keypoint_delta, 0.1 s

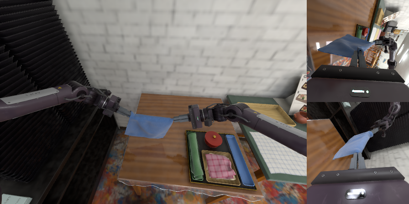R 118 505 390, -93 36 10, -28 -86 43, 2. L -129 494 415, 84 54 -9, 54 -84 4, 3. Base. Head 6 44. Camera 1452, 0 70 72, 100 0 0

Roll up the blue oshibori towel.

R498514503504512494502508504 L499522502502497501497505501 B500500500
